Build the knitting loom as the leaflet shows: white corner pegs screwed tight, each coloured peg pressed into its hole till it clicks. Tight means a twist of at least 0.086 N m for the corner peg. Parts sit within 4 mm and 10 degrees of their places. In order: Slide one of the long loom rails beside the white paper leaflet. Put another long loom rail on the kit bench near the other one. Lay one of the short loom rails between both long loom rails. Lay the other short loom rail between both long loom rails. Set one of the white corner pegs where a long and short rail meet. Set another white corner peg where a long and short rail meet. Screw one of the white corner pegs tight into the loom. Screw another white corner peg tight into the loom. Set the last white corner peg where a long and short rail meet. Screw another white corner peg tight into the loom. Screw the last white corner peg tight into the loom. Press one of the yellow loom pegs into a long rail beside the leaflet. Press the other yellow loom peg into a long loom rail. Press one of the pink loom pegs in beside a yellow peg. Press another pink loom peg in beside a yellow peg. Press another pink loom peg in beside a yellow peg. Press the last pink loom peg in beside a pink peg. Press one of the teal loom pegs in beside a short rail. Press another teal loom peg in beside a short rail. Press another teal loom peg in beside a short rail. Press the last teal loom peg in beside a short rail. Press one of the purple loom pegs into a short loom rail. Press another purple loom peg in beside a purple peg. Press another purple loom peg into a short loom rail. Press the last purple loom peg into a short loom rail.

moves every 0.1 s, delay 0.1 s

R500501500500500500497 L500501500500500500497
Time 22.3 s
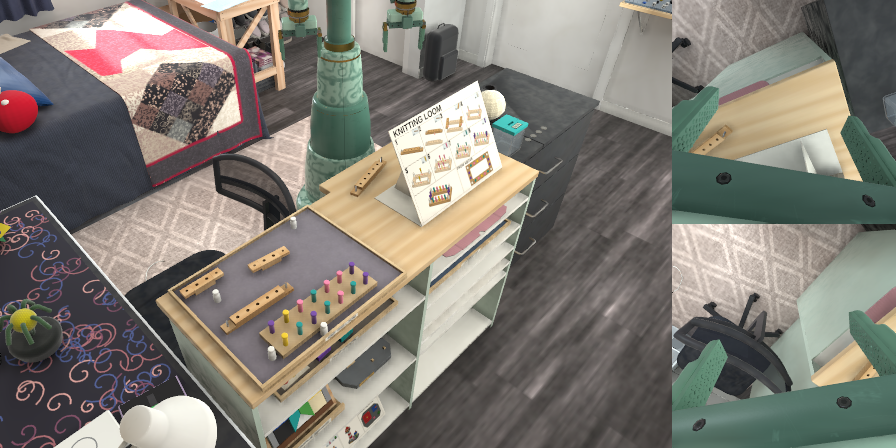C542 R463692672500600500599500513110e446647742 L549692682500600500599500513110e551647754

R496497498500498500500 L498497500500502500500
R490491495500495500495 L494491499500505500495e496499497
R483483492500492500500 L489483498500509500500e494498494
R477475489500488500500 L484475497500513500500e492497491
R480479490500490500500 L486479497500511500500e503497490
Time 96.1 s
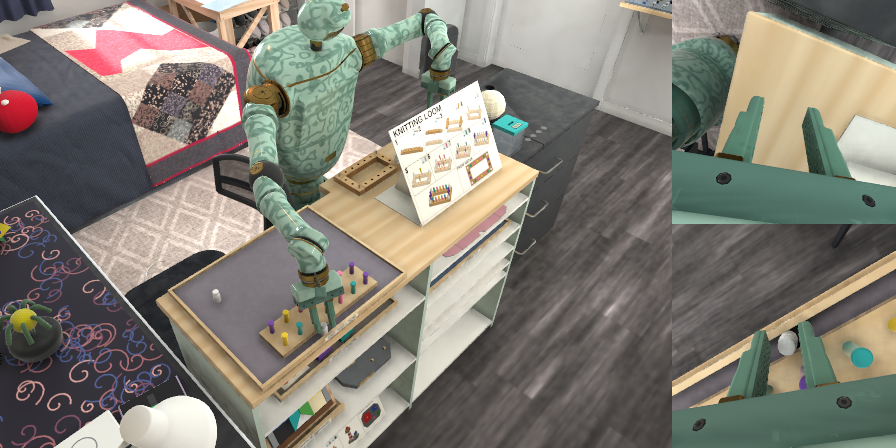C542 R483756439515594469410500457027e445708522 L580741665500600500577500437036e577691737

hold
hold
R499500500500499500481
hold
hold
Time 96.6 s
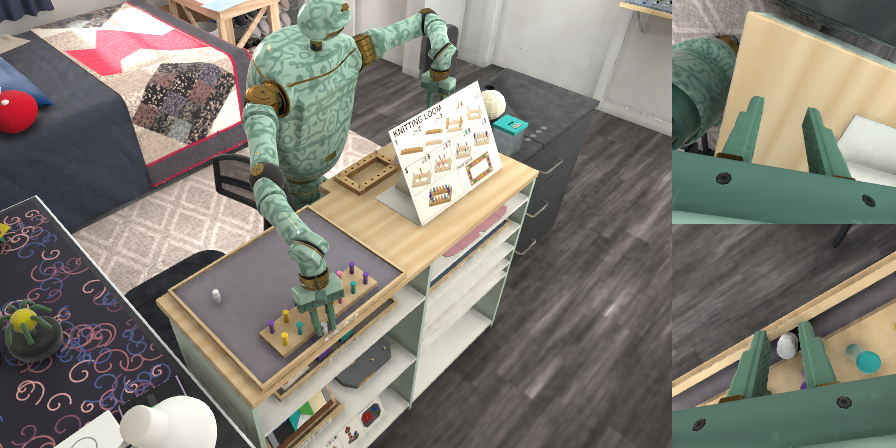C542 R483757439515594469410500456021e445708522 L580741665500600500577500437036e577691737

hold
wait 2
R500491500
R500480501
R501469504500499500500
R501463508500497500500
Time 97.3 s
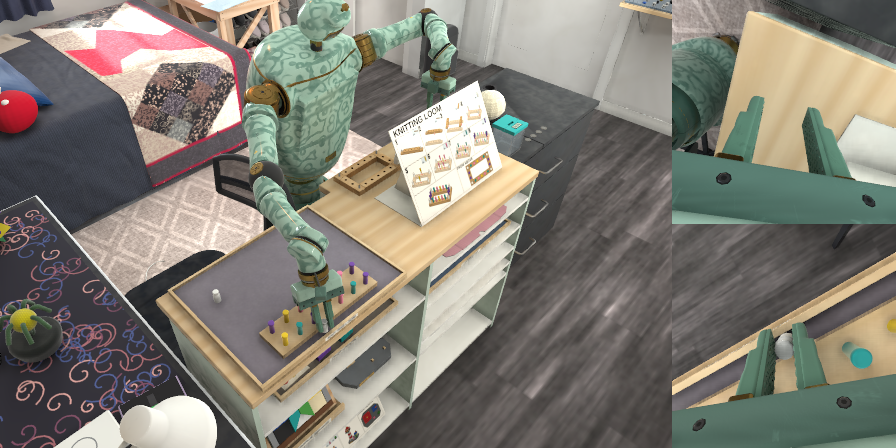C542 R483753439515594469410500456017e445707522 L580741665500600500577500437036e577691737

R503471521500491500500
R506484534500485499500e459504499
R505494540500482500500
R506499542501481500500
R507502543502481500500
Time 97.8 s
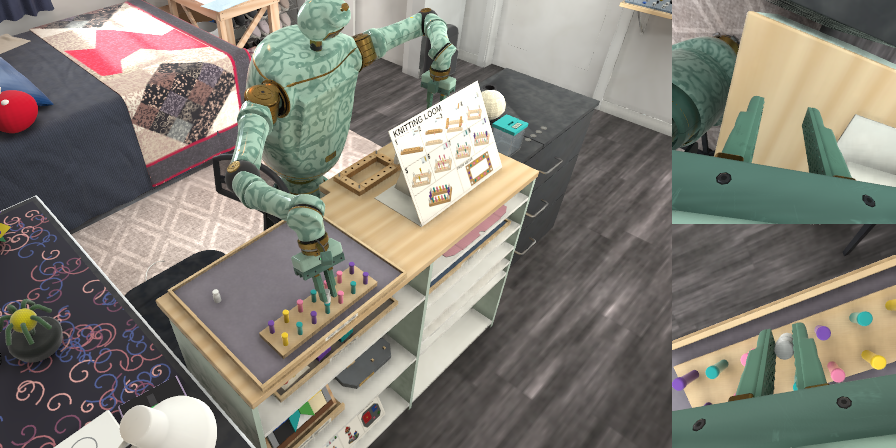C542 R486740452521593470421499439017e428707522 L580741665500600500577500437036e576691737

R507502543502482500500
R506502543502482500500
R506502542501481500500
R506502542501481500500
R507502543501481500500
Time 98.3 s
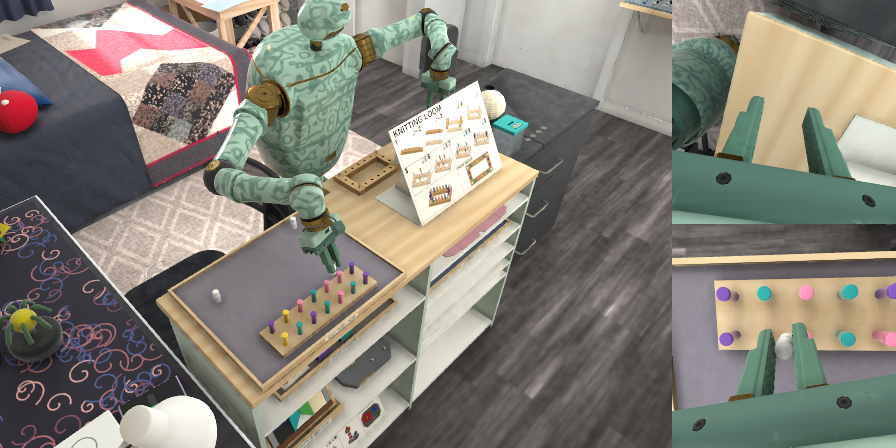C542 R490740475529594480446499416017e414708525 L580741665500600500577500437036e576691737

R507501543501481500500
R506501542501482500500
R506501542501482500500
R506502543501481500500
R506502543501481500500
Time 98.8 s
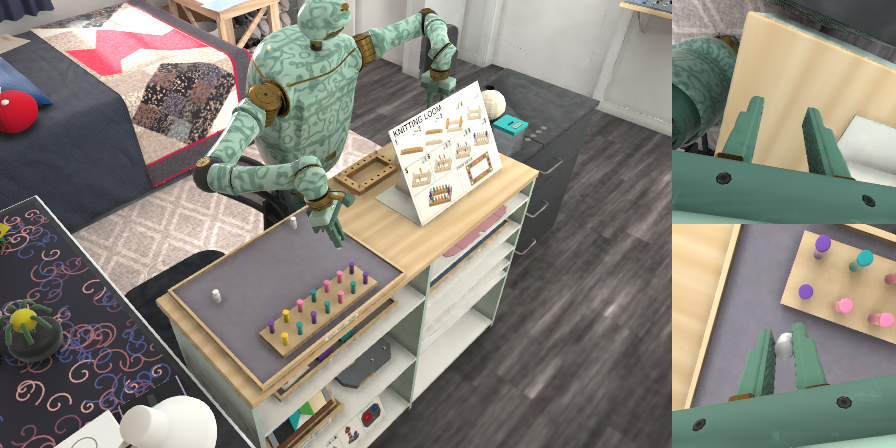C542 R494740501534594492481499402017e407707527 L580741665500600500577500437036e577691737

R506502542501482500500
R505502542501482500500
R505502543501481500500
R506501543501481500500
R506501542501482500500
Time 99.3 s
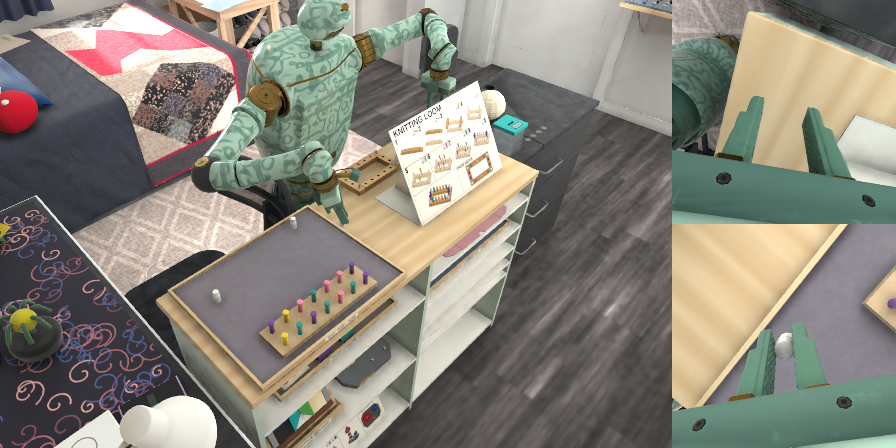C542 R497740521535594504513499401017e407707527 L580741665500600500577500437036e577691737

R505501542501482500500e511500496
R505502543500481500500
R507501547501482500500
R508501550501483500500
R510501552501484500500
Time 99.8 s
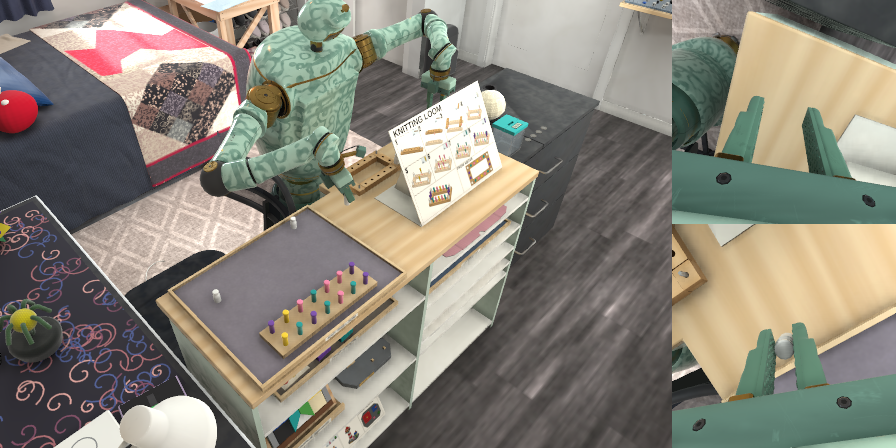C542 R501740548531594517549500413017e417710524 L580741665500600500577500437036e577691737

R511501552500486500500
R513501552500490500500
R514501552501492500500
R515501552501494500500
R516501552501496500500
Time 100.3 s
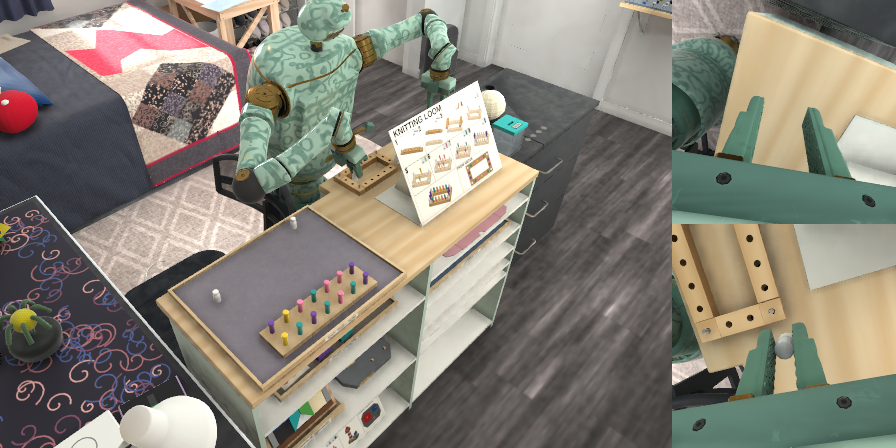C542 R507740574526594522565500424017e436713522 L580741665500600500577500437036e577691737

R517501551
R518500551
R518500551
R518501551
R518501550
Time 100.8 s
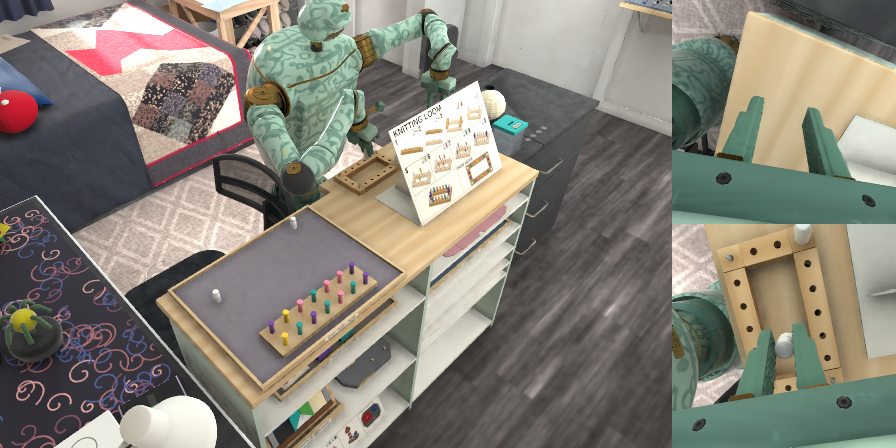C542 R517740602525594523568500427017e468712529 L580741665500600500577500437036e577691737

R518502548
R515510541e535504531
R512518531
R507520517
R502518506
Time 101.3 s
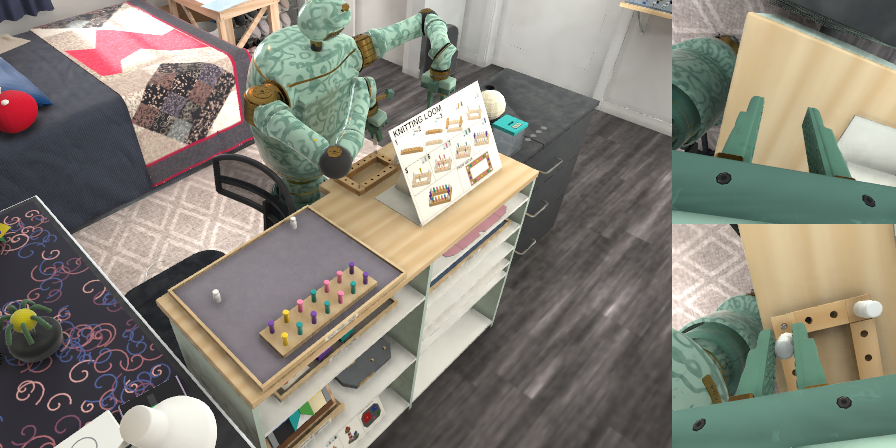C542 R526745625525594523568500427017e491712546 L580741665500600500577500437036e577691737

R500512501
hold
hold
hold
R500502499
R500504498
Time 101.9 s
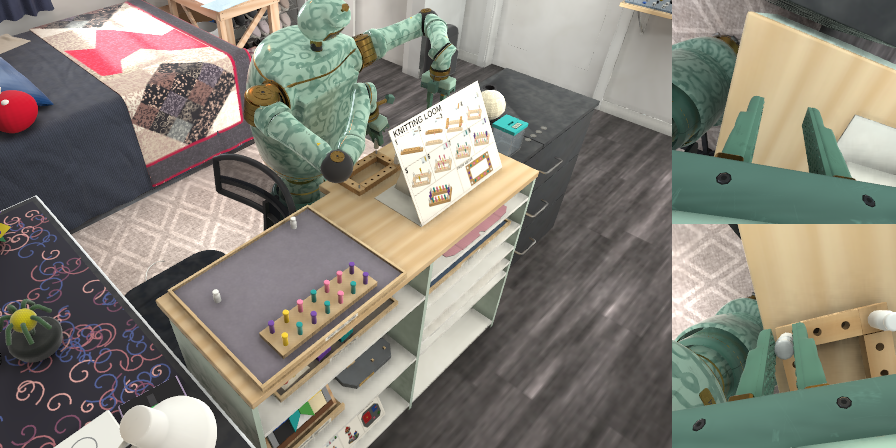C542 R526749627526594523568500427017e491717547 L580741665500600500577500437036e577691737

R500505499
R500505500500501500500
R500506500500505500500
R500506500500510500500
R500505499500513500500
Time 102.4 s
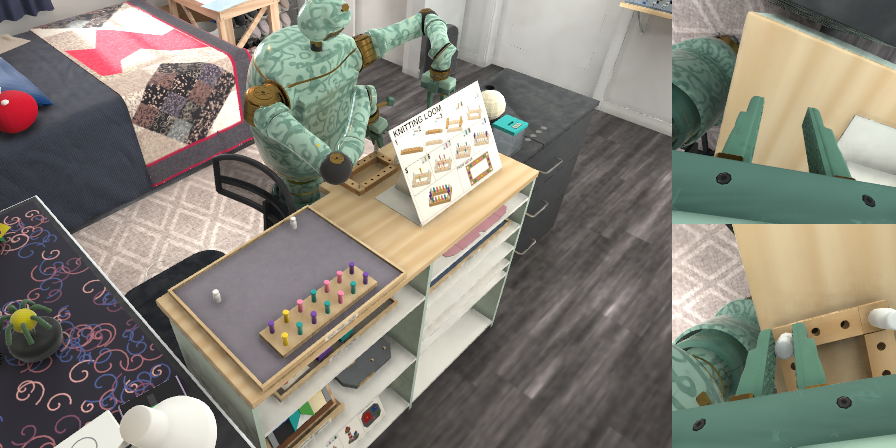C542 R526752626526594523565500424017e490718547 L580741665500600500577500437036e577691737

R500505499500513500500
R500505500500512500500
R500505500500510500500
hold
R499503500500502500500
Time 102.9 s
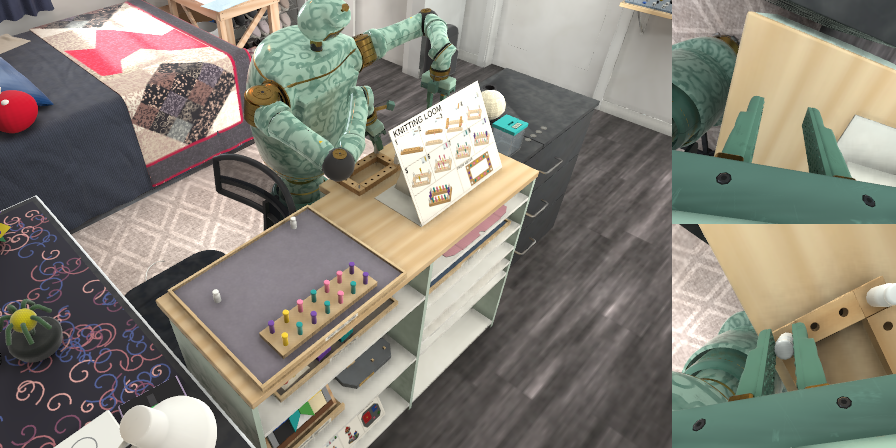C542 R527754626531594516546500411017e492715548 L580741665500600500577500437036e577691737

hold
hold
R499502500
R499502500500499500519
hold
hold
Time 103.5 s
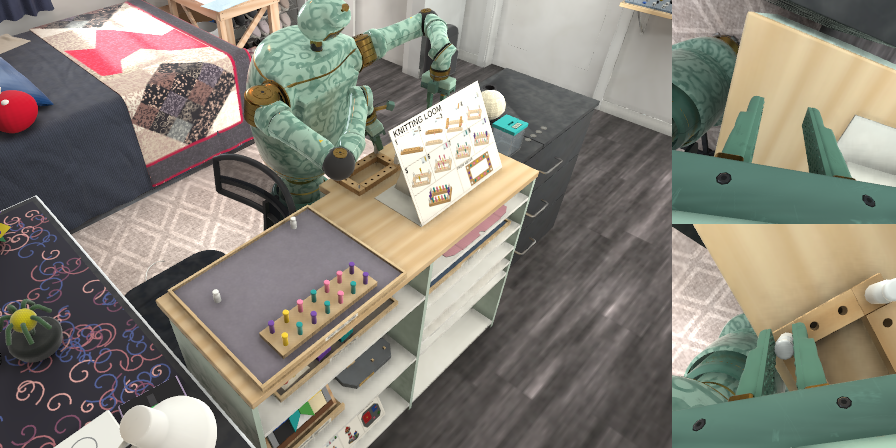C542 R527754626532594516545500411017e492715548 L580741665500600500577500437036e577691737

hold
R500498500
R500486500e503486500
R499475498e504476499
R494474489499500501500e497472491
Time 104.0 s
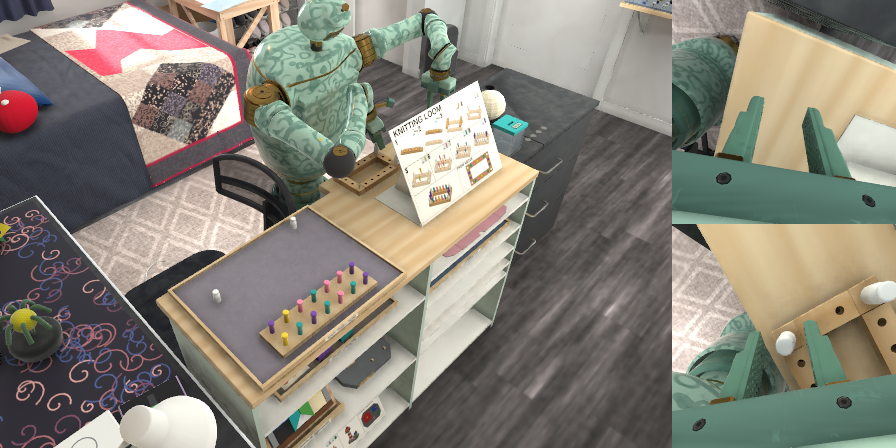C542 R526748626532594516545500411036e493711548 L580741665500600500577500437036e577691737

R489479477499501503500e487475482
R483489464498501504500e474483473
R478498454497500505500e463491467
R476501450497500506500e456495467
R476502449497501506500
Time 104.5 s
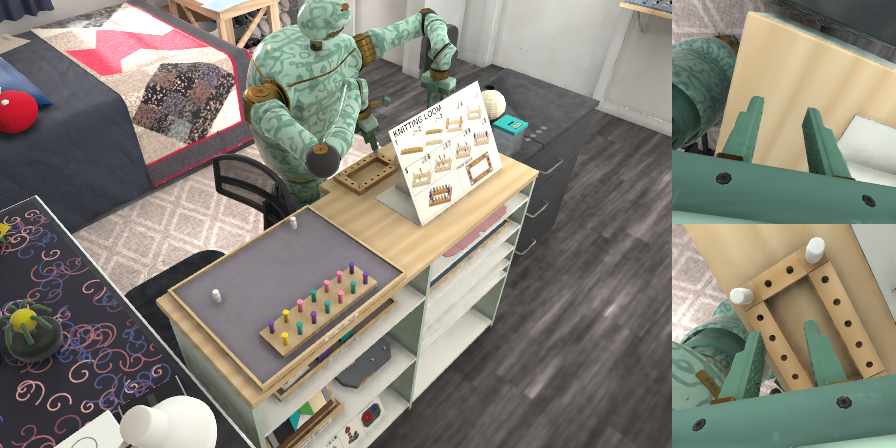C542 R517742606525596512544500410036e476704533 L580741665500600500577500437036e576691737

R476502449497501506500
R476502449497501506500
R476502449496501506500
R476502449496501506500
R476502450497501506500
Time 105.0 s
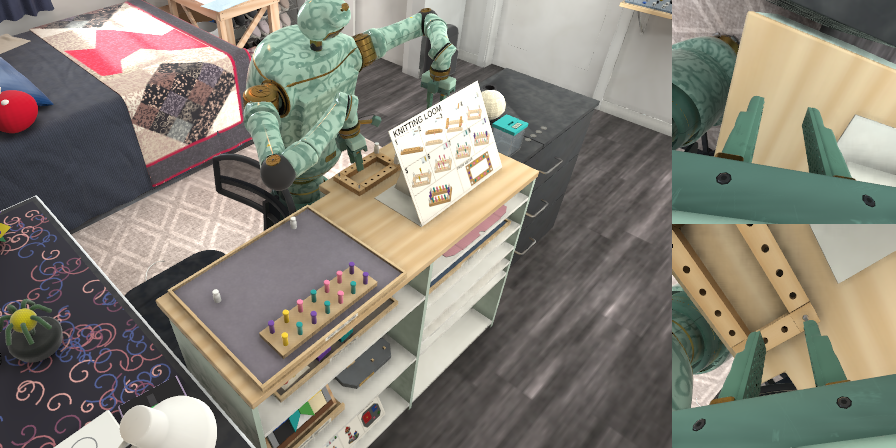C542 R504742578515599507542500409036e447703522 L580741665500600500577500437036e576691737

R476503449497501506500
R476503449497502506500
R476502449497503506500
R476501449497505505500
R475502449497508505500
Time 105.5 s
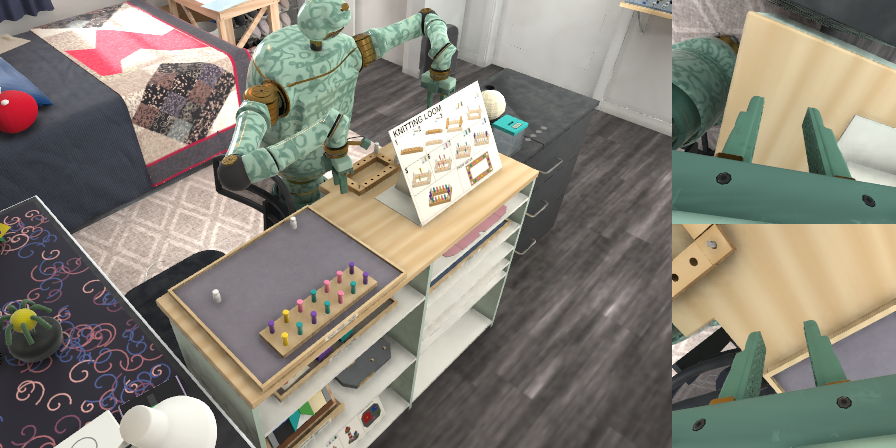C542 R492742553506600503539500408036e426702522 L580741665500600500577500437036e576691737

R475502450498511504500
R476502451499514504500
R478502454499517503500
R480502459499518502500
R482502464499518501500
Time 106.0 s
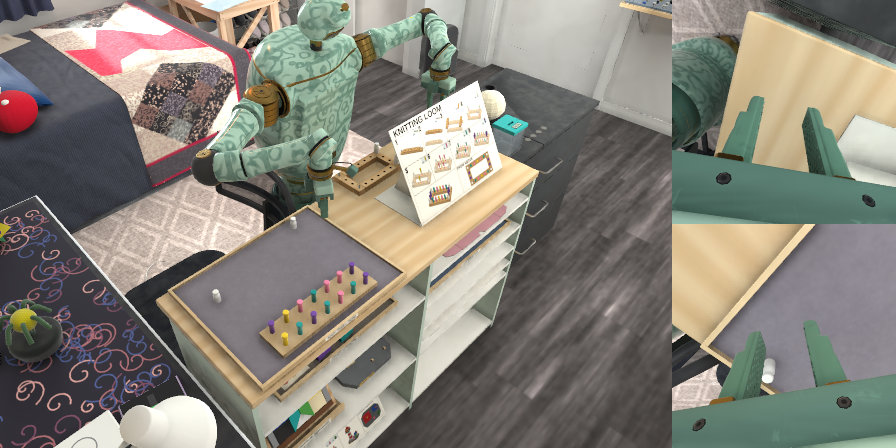C542 R479742525500600501511501401036e407700526 L580741665500600500577500437036e576691737

R484502467499519501500
R485501469499519500500
R485501470499518500500
R485501470499518500500
R485501470499518500500
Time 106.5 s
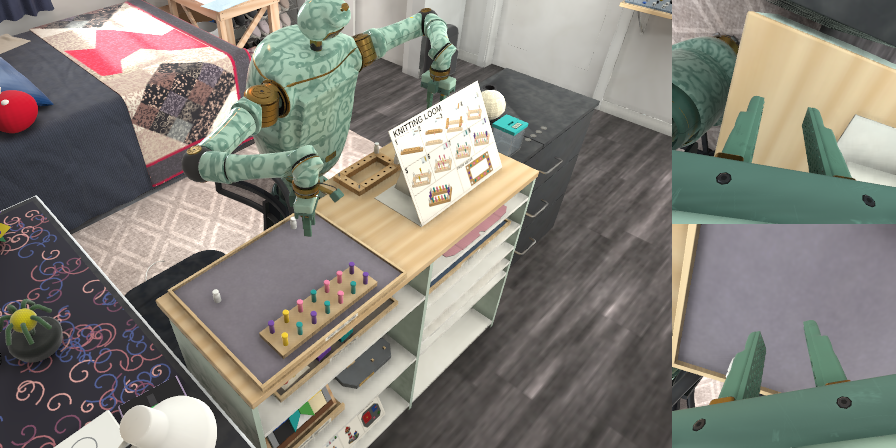C542 R470742508500600500476500403036e402699529 L580741665500600500577500437036e576691737

R485501471500518500500
R486501471500518500500
R486502470499518500500
R485502470499518500500
R485501471499518500500
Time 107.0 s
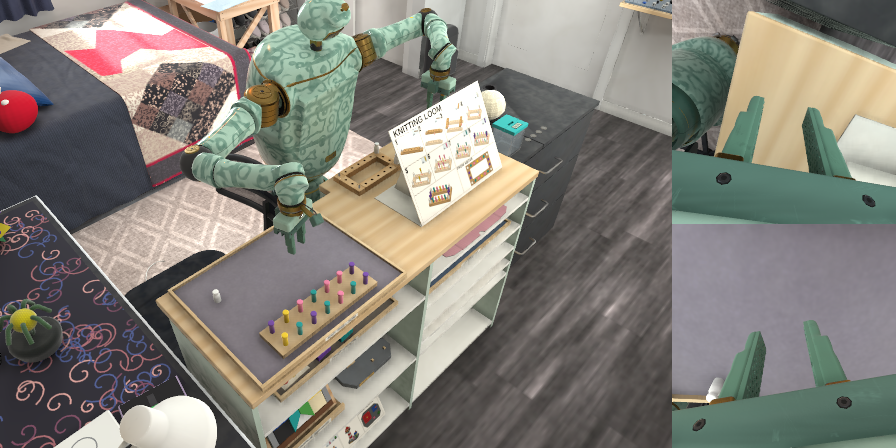C542 R463742493500600500447500415036e401699529 L580741665500600500577500437036e576691737

R486501471500518501500
R486501470500518501500
R486501470499518500500
R485501471499518500500
R486501471499518500500
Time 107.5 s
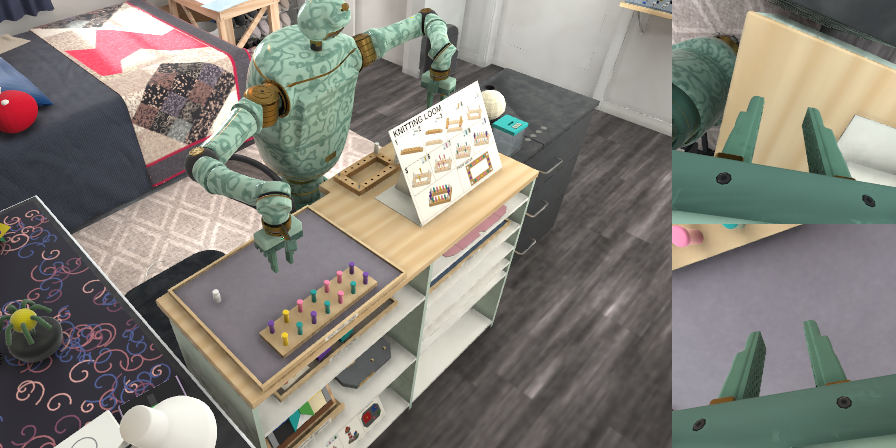C542 R455742477500600501421500439036e404700528 L580741665500600500577500437036e576691737

R486501470499518500500
R486502471499518500500
R488506473499516500500
R490510477499513500500
R493515485499508501500
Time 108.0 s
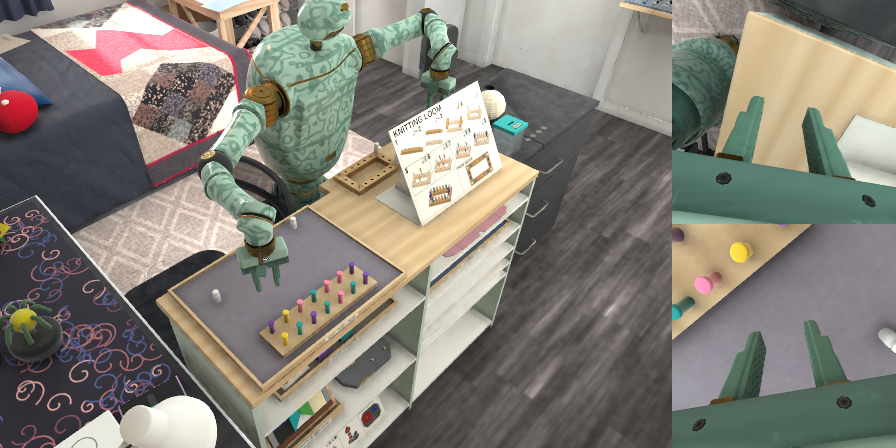C542 R447744461501600501405501468036e413700524 L580741665500600500577500437036e576691737

R497516494499504501500
R499511498
hold
hold
hold
B499500499
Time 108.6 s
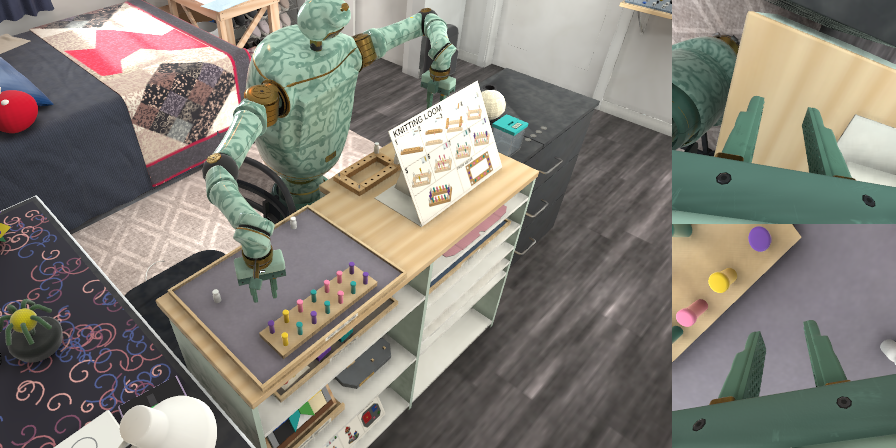C542 R446748458500600500404500473036e416702524 L580741665500600500577500437036e576691737

B495500489
B489501473
B484502460
B482502458
B486501467
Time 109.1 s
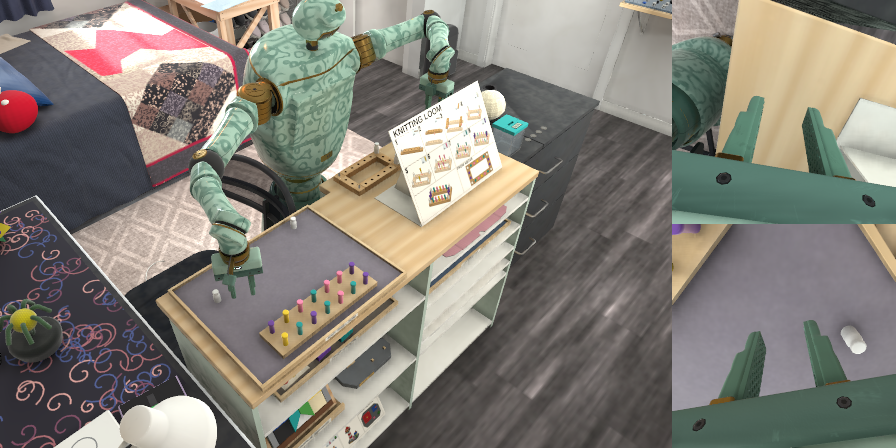C542 R428748462499600500402500481036e403702530 L576741659500600500573500431036e579691731

B493501483
hold
hold
hold
hold
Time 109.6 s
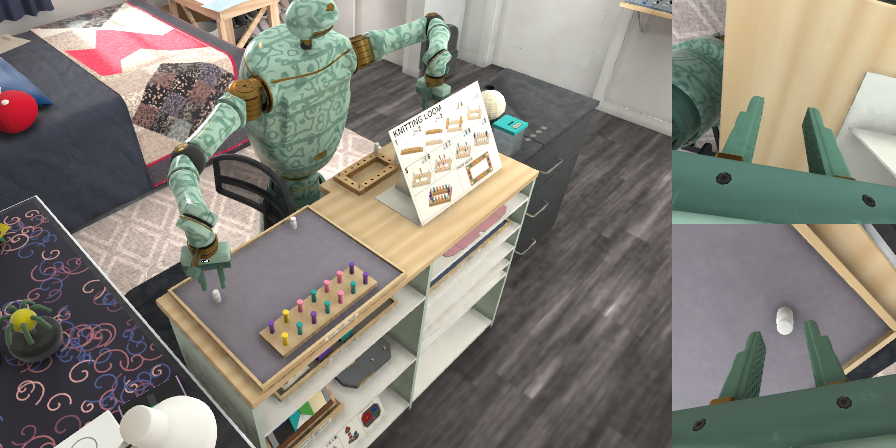C542 R413748467500600500401500487036e392702536 L574741654500600500568500427036e580691726

hold
hold
R500507501 L495500494500497500500
R500514501 L489498486500494500500
R500521500 L483499476500490500500
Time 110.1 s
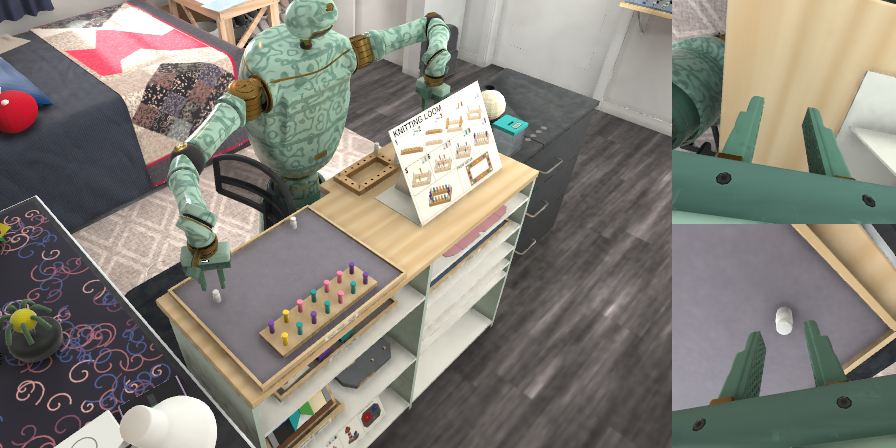C542 R413749468500600500401500487036e392702536 L573741653500600500570500428036e581690725

R501523500 L478501469500487500500
R501519501 L474501464500485500500
R500514501500500500472 L472501461499484500500
L471501460499483500500
R500503500 L471501460499483500500
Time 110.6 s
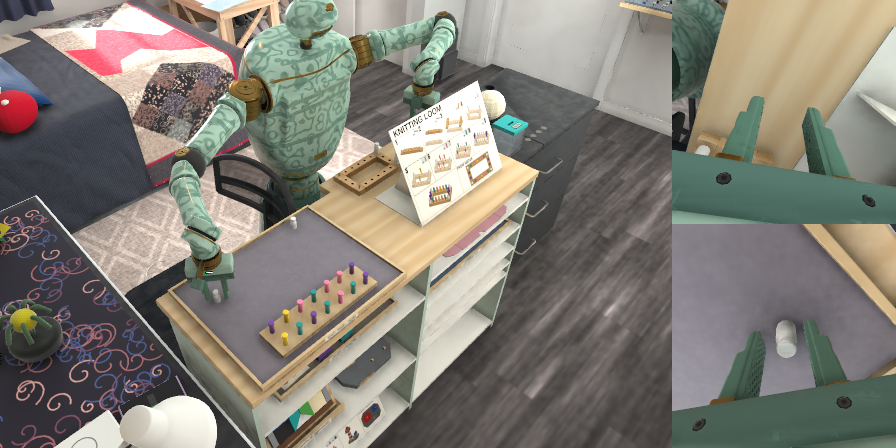C542 R414760468500600500401500487017e392706537 L559741634501600501587500450036e587680696

L471501460499483500500e494478447
L471501460499484501500
L474504464499485501500
L479508471499488500500
L487511481499492500500
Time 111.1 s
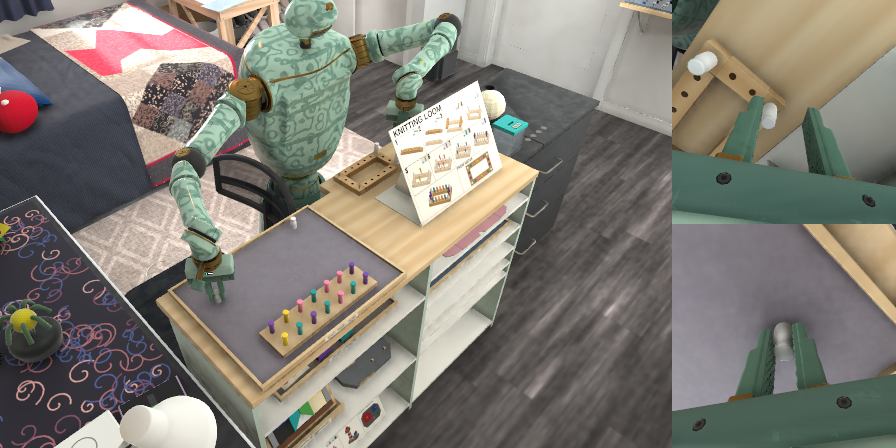C542 R414760468500600500401500487017e392706537 L543742613500600501598500478036e582672670

L493513491499496500500
L498509497
hold
L500501500
hold
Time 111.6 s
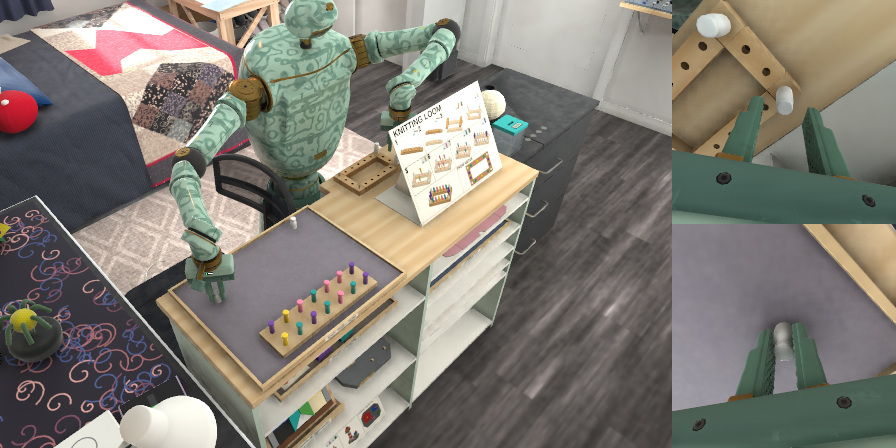C542 R414760468500600500401500487017e392706537 L541745609500600500599500484036e581673666

R500500501 L499502500
R500492501 L499507500
R500481501 L500513500
R502469504500498499500 L501517500
R505464509500495500500 L501519500
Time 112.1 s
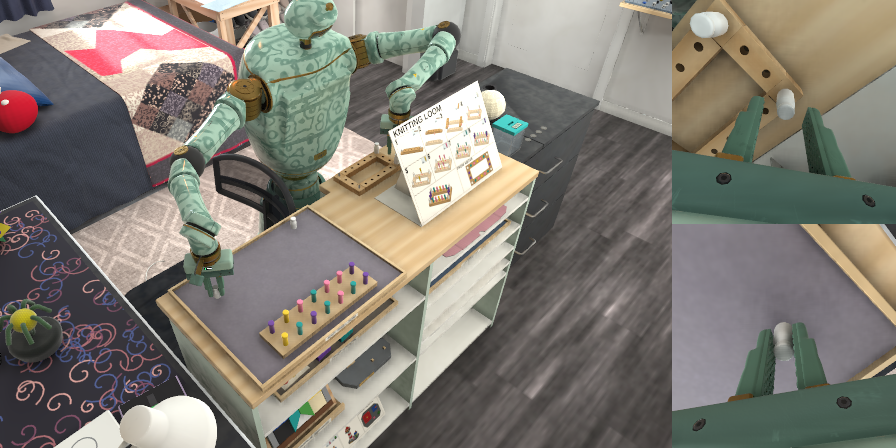C542 R414754468500600500401500486017e392704537 L541749609500600500599500483036e581675665

R511475518500489500500 L500517500
R516489526500484500500 L500513500500500500471
R518497530501482500500 L500507500
R518500532501482500500
R519501532501482500500
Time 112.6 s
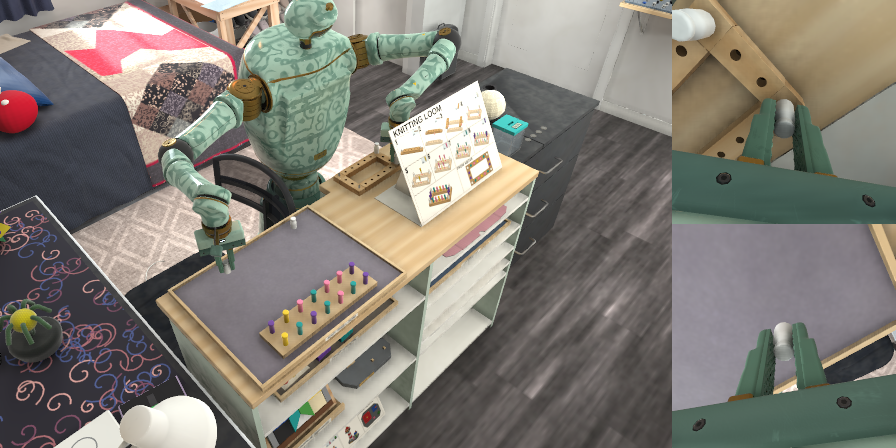C542 R422744482499600499409499459017e382701541 L541755609500600500599500483017e582680664

R519502531501482500500
R519502530501481500500
R519502531501481499500
R518502531501482499500
R518501531501482500500
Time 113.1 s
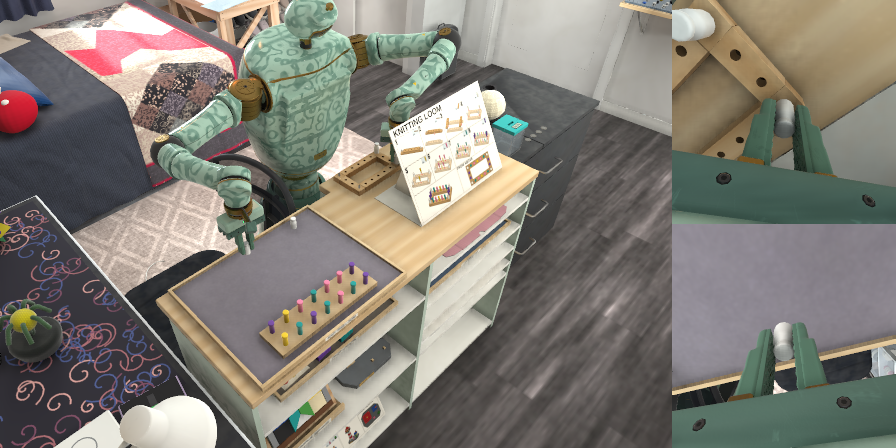C542 R432744497500600499426499432017e378700544 L541755609500600500599500483017e582680664

R519501531501482500500
R519502531501482500500
R519502531501482500500
R519502531501481500500
R518502531501481500500
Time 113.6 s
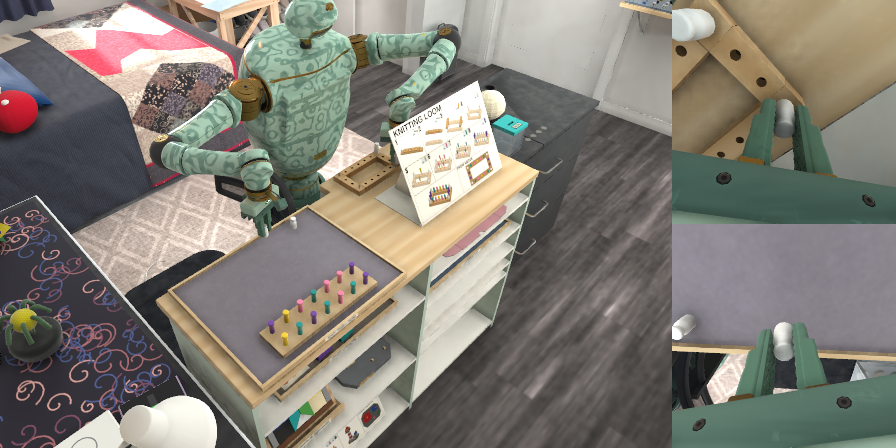C542 R442744513500600499454499411017e377700544 L541755609500600500599500483017e582680664

R518501531501482500500
R518501530500482500500
R518501530500482500500e509499494
R519502531501482500500
R519501531501482500500
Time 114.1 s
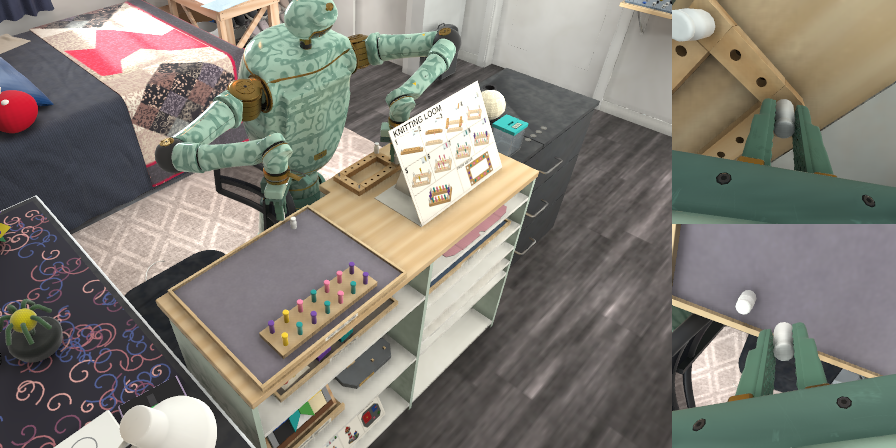C542 R453744530500600499487499401017e381701542 L541755609500600500599500483017e582680664

R518501530501482500500
R518501530501482499500
R518501530501483499500
R518501530500483500500
R518501530500482500500
